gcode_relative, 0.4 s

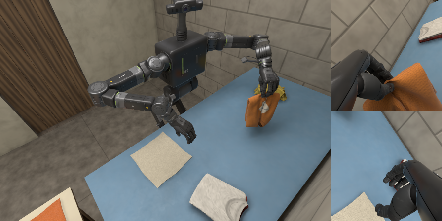R 355 -307 982, 0 0 -100, 87 50 0, 47, tips 15 16 124, 21 78 126, 4 78 125, -13 78 122, -28 80 110. L 486 126 1080, 24 -18 -95, -73 61 -30, 0, tips 14 -37 125, 20 -52 126, 4 -51 126, -13 -47 122, -28 -49 109. Base. Camera 790 -679 1712, -61 39 -69, 61 79 -9

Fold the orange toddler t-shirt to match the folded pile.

T1 G91 G1 X0.0 Y0.0 Z0.0 A0.0 B0.0 C0.0 S46.5
T2 G91 G1 X21.4 Y-14.2 Z2.8 A-0.9 B-2.5 C11.0 S0.0
